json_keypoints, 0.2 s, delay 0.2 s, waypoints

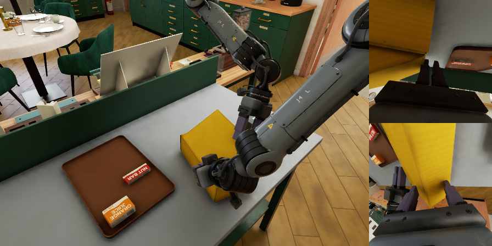R 308 160 146, 45 25 -86, -89 2 -46, 65. L 472 153 82, -1 -74 -67, 100 -2 1, 12. Base. Camera 735 526 628, -38 -68 -63, -87 49 0
{"right": {"points": [254.8, 130.1, 249.5, 346.3, 159.1, 165.8, 270.6, 160.6, 127.0]}, "left": {"points": [473.7, 242.0, 162.6, 488.4, 152.7, 82.2, 456.5, 153.4, 81.9]}, "base": [0.0, 0.0, 0.000]}

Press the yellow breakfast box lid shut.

{"right": {"points": [268.8, 130.0, 247.2, 356.9, 158.7, 160.0, 280.0, 160.7, 124.2]}, "left": {"points": [466.6, 240.8, 159.4, 481.0, 151.3, 79.1, 448.6, 152.1, 78.9]}, "base": [0.0, -0.2, 0.000]}
